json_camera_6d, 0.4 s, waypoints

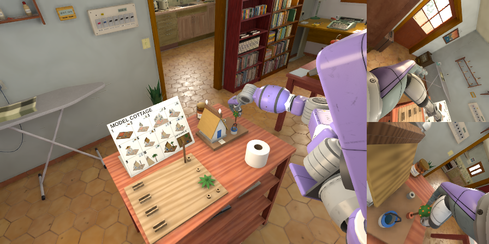R 299 -52 1148, 32 63 71, -54 -49 68, 19, tips 15 22 124, 15 67 125, 7 46 63, -10 43 56. L -73 220 262, -22 -54 81, 90 -44 -5, 96, tips 15 12 123, 21 -106 124, 4 -106 125, -13 -107 122. Base. Camera 1597, -7 -79 -61
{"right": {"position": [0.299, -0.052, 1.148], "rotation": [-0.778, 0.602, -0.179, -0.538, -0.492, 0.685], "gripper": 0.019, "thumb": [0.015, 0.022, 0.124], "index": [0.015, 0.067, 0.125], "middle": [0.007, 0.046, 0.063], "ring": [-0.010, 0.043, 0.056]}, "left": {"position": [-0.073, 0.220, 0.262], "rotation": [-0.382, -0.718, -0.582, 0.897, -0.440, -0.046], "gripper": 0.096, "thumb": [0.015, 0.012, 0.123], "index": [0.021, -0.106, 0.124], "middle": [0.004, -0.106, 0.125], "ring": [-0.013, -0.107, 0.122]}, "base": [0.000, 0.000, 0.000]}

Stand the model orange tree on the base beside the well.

{"right": {"position": [0.299, -0.049, 1.150], "rotation": [-0.778, 0.602, -0.180, -0.540, -0.492, 0.683], "gripper": 0.005, "thumb": [0.015, 0.027, 0.124], "index": [0.015, 0.062, 0.124], "middle": [0.007, 0.045, 0.065], "ring": [-0.010, 0.043, 0.057]}, "left": {"position": [-0.073, 0.220, 0.261], "rotation": [-0.381, -0.718, -0.582, 0.897, -0.440, -0.044], "gripper": 0.096, "thumb": [0.015, 0.012, 0.123], "index": [0.021, -0.106, 0.124], "middle": [0.004, -0.106, 0.125], "ring": [-0.013, -0.107, 0.122]}, "base": [0.000, 0.000, 0.000]}
